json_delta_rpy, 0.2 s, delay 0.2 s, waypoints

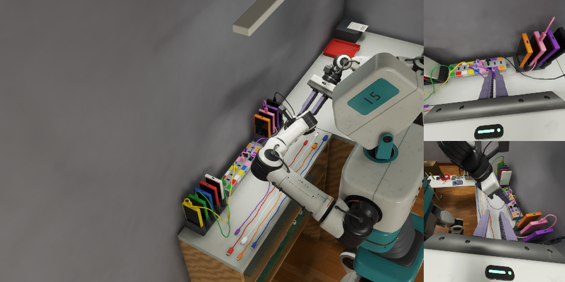R 421 -208 214, 22 80 -56, 96 -29 -4, 28. L 519 -82 139, 64 0 -77, 0 -100 -1, 7. Base. Camera -141 1035 1544, 44 -53 -72, -83 -55 -11

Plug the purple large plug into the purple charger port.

{"right": {"position": {"x": -1.4, "y": -40.4, "z": 14.3}, "rotation": {"roll": -19.5, "pitch": 2.8, "yaw": -9.6}}, "left": {"position": {"x": 9.1, "y": -0.2, "z": -6.6}, "rotation": {"roll": -0.3, "pitch": -0.1, "yaw": -0.3}, "grip": 0.00}}
